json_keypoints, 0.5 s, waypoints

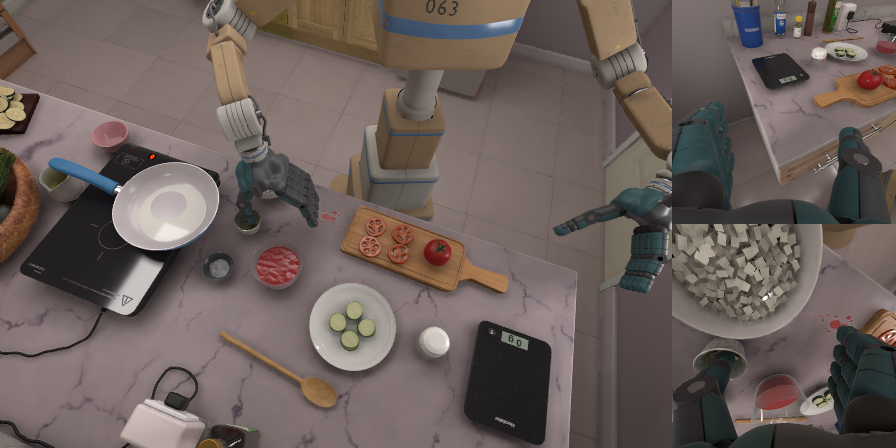R 417 -424 61, 26 23 -94, 0 97 24, 145, tips 0 -87 180, 43 84 184, 14 84 184, -14 84 184, -43 84 184. L 580 326 108, 56 -64 -52, -74 -67 3, 156, tips 0 97 180, 43 -93 183, 14 -93 183, -14 -93 183, -43 -93 183. Camera 897 -348 879, -47 7 -88, 6 100 5
{"right": {"points": [384.8, -451.5, 173.4, 416.3, -503.8, 41.1, 416.8, -343.6, 80.9], "thumb": [0.0, -86.8, 180.4], "index": [42.7, 84.1, 183.6], "middle": [14.2, 84.1, 183.6], "ring": [-14.2, 84.1, 183.6], "little": [-42.7, 84.1, 183.6]}, "left": {"points": [512.4, 403.1, 170.2, 514.9, 266.5, 110.9, 645.4, 385.1, 105.7], "thumb": [0.0, 96.6, 180.2], "index": [42.7, -93.4, 183.4], "middle": [14.2, -93.4, 183.4], "ring": [-14.2, -93.4, 183.4], "little": [-42.7, -93.4, 183.4]}}

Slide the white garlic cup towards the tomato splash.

{"right": {"points": [388.3, -412.5, 173.4, 419.5, -465.5, 41.1, 419.7, -304.4, 80.6], "thumb": [0.0, -87.3, 180.1], "index": [42.7, 84.5, 183.5], "middle": [14.2, 84.5, 183.5], "ring": [-14.2, 84.5, 183.5], "little": [-42.7, 84.5, 183.5]}, "left": {"points": [512.3, 402.7, 170.0, 514.9, 266.1, 110.7, 645.4, 384.7, 105.7]}}
